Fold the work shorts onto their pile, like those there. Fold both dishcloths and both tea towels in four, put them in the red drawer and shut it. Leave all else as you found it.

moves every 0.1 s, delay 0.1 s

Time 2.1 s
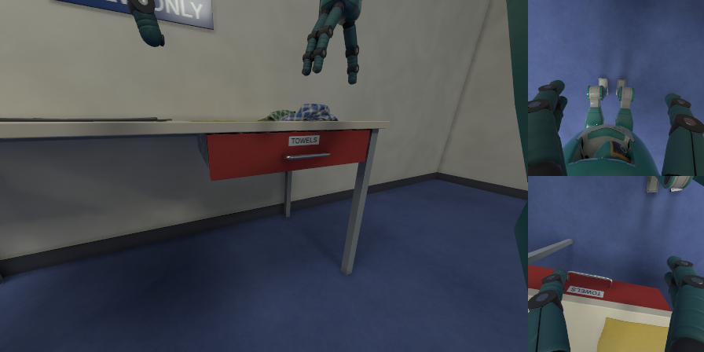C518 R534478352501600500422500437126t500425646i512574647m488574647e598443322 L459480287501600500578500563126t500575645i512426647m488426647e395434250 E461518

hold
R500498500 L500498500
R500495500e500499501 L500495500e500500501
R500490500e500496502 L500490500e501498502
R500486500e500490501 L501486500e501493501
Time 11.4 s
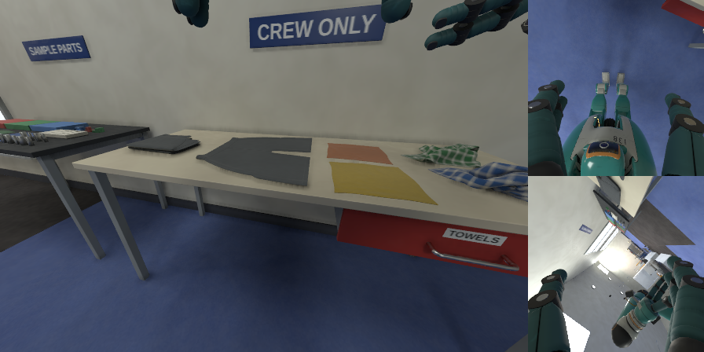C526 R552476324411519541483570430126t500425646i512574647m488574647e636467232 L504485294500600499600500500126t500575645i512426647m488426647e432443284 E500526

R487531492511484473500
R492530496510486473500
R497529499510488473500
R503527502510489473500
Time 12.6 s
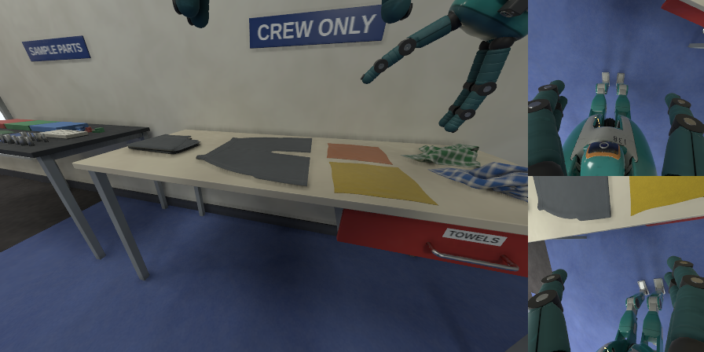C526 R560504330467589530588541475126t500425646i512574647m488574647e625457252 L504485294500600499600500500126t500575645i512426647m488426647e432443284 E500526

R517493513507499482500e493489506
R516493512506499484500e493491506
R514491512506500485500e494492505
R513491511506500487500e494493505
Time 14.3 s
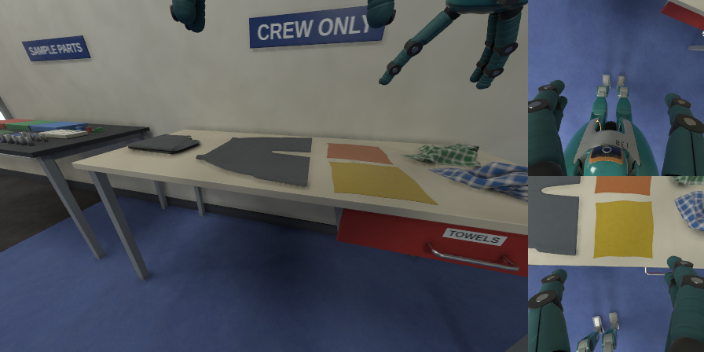C526 R575496341509588547598500480126t500425646i512574647m488574647e619449258 L501486298500600503600500499126t500575645i512426647m488426647e428444284 E500526

L477506532508503499500
L477506531508503499500
L478505531509504499500
L477506532509504500500
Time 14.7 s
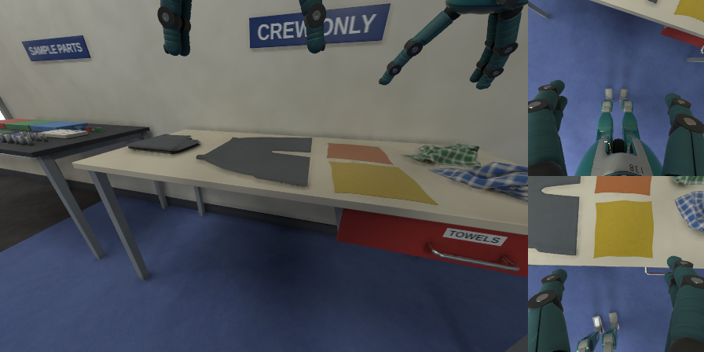C526 R575496341509588547598500480126t500425646i512574647m488574647e619449258 L493488310502599514600498495126t500575645i512426647m488426647e421446283 E500526

L477506531508503500500
L477506531508503499500
L477506532509503499500
L477506532509503499500
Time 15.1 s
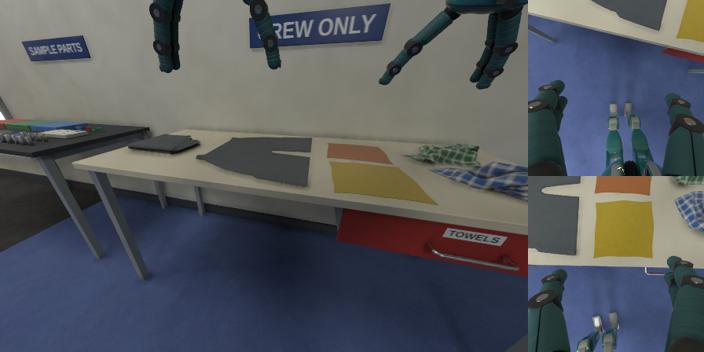C526 R575496341509588547598500480126t500425646i512574647m488574647e619449258 L482491325504597526599499489126t500575645i512426647m488426647e412449281 E500526

L477506531509503499500
L477506531509503500500
L477506531508503500500
L478506530508503499500
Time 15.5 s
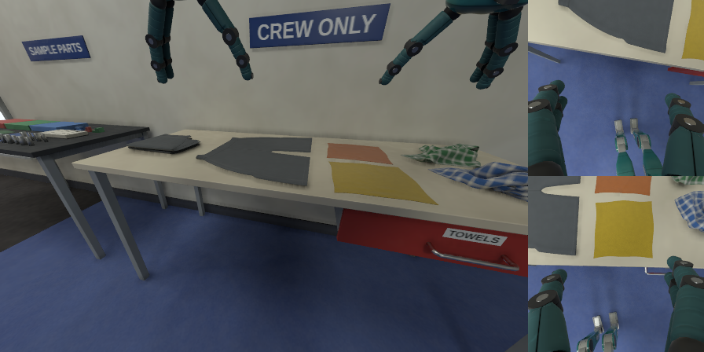C526 R575496341509588547598500480126t500425646i512574647m488574647e619449258 L471494341507592540599500484126t500575645i512426647m488426647e404454279 E500526

L483505523507503499500
L489503515
L495501508502500500500
hold
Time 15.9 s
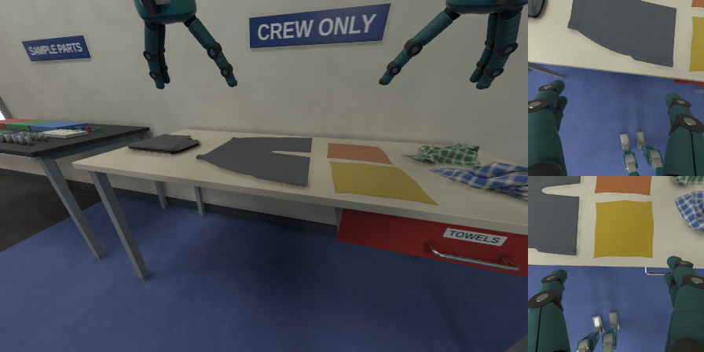C526 R575495341509588547598500480126t500425646i512574647m488574647e619449258 L465495350509588546598500480126t500575645i512426647m488426647e401456278 E500526

hold
hold
hold
B504501500
B512503499
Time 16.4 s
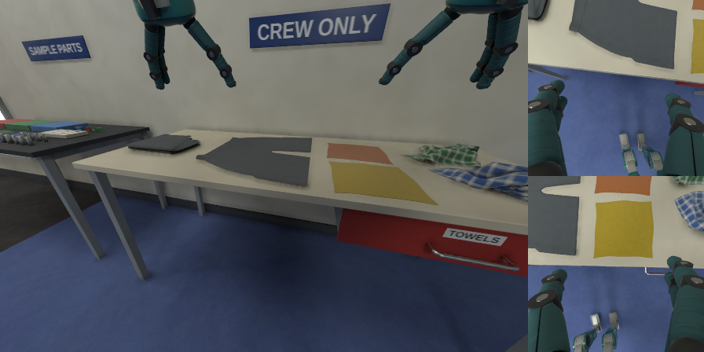C526 R575495341509588547598500480126t500425646i512574647m488574647e619449258 L464495351509588547598500481126t500575645i512426647m488426647e401456278 E500526

B520505499
B528508499
B535510498
B542511498
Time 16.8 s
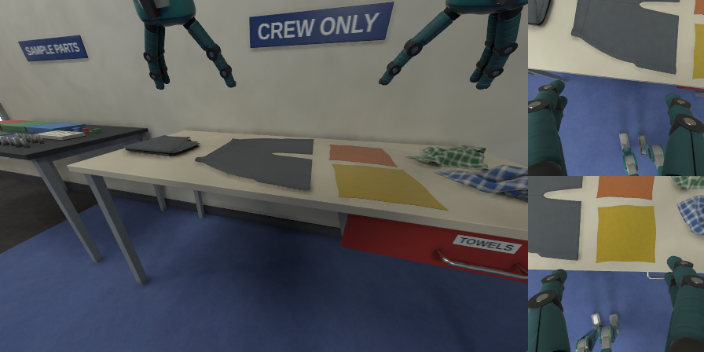C526 R575496341509588547598500480126t500425646i512574647m488574647e618449260 L464495351509588547598500481126t500575645i512426647m488426647e400456280 E500526

B548513498
B553514497
B557515497
B562516497
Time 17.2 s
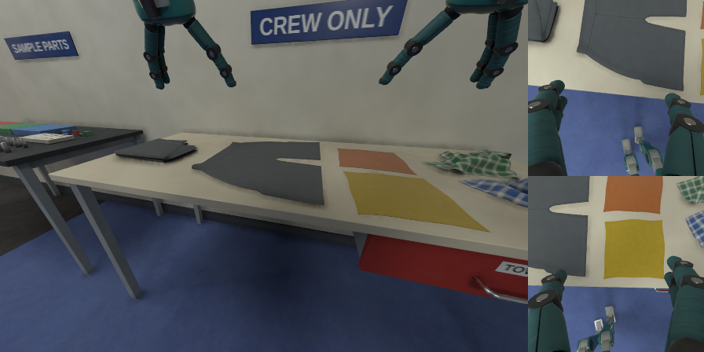C526 R575496341509588547598500480126t500425646i512574647m488574647e618449261 L464495351509588547598500481126t500575645i512426647m488426647e400456281 E500526

B565517497
B566518496
B566518496
B566518497
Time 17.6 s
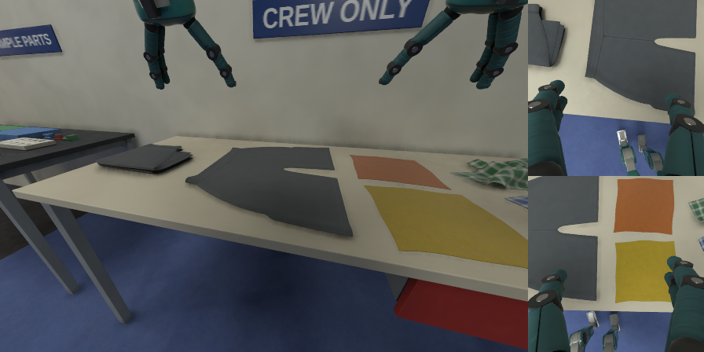C526 R575496341509588547598500480126t500425646i512574647m488574647e619449258 L464495351509588547598500481126t500575645i512426647m488426647e401456278 E500526

B565517497
B562516497
B559516497
B554515497
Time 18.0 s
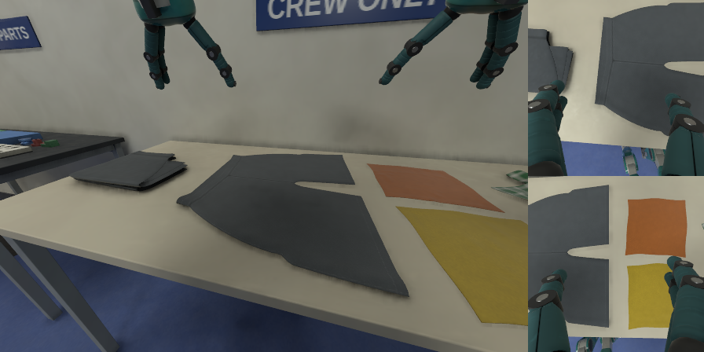C526 R575496341509588547598500480126t500425646i512574647m488574647e618449260 L464496351509588547598500481126t500575645i512426647m488426647e400456281 E500526

B549513497
B544511498
B537510498
B530508498
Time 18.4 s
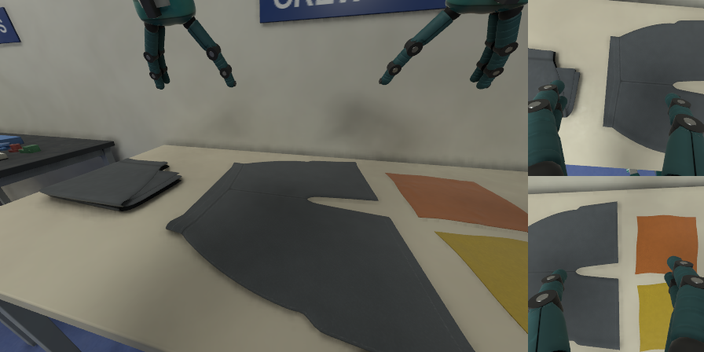C526 R575496341509588547598500480126t500425646i512574647m488574647e619449257 L464496351509588547598500481126t500575645i512426647m488426647e401456277 E500526

B523506499
B515504500
hold
hold
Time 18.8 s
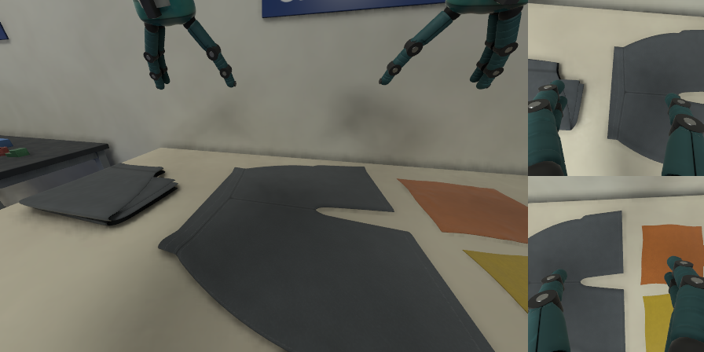C526 R575496341509588547598500480126t500425646i512574647m488574647e619449257 L464496351509588547598500481126t500575645i512426647m488426647e401456277 E500526

hold
hold
hold
hold
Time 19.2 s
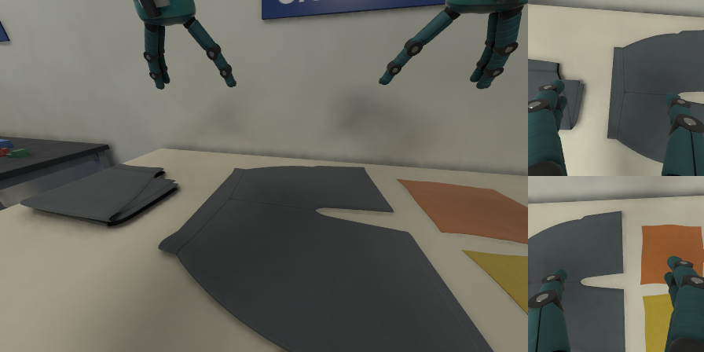C526 R575495341509588547598500480126t500425646i512574647m488574647e619449258 L464495351509588547598500481126t500575645i512426647m488426647e401456278 E500526

R500505501499500500500e501507503 L500506501499500500500
R500514501e503518508 L500514501e497515508
R500525501498500500500e506529511 L500524501498500500500e494527513
R501527501e508534511 L500527502e493531515
